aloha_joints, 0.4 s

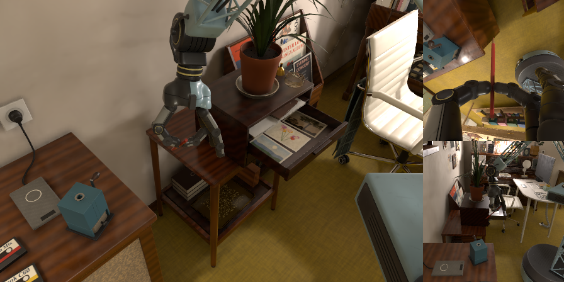R joints -66 43 -18 99 -139 -54 -82, 384 590 973, -32 13 -94, 22 -95 -21, 3, tips 0 -16 158, 30 95 176, 0 10 160, -30 95 176. Torso joints 578. Camera -229 511 1571, 72 0 -69, 1 -100 0
[-1.160, 0.755, -0.317, 1.723, -2.425, -0.936, -1.424, 0.02, 0.000, -0.016, 0.158, 0.030, 0.095, 0.176, 0.000, 0.010, 0.160, -0.030, 0.095, 0.176, 0.578]

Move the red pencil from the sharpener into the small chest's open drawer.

[-1.101, 0.662, -0.315, 1.963, -2.441, -0.642, -1.704, 0.00, 0.000, -0.013, 0.156, 0.030, 0.095, 0.176, 0.000, 0.005, 0.157, -0.030, 0.096, 0.176, 0.578]
